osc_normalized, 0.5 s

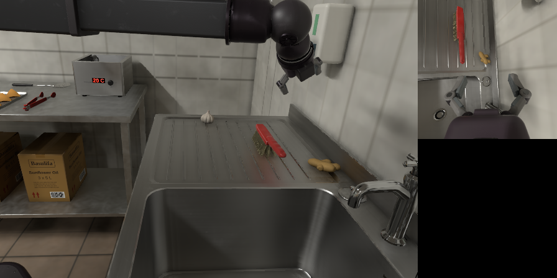R 705 -809 287, 76 12 -64, 57 -59 57, 70. Camera 70 -1071 420, 71 58 -40, 65 -76 4

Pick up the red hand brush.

[-0.001, -0.001, -0.325, 0.000, 0.000, 0.000, -1.00]
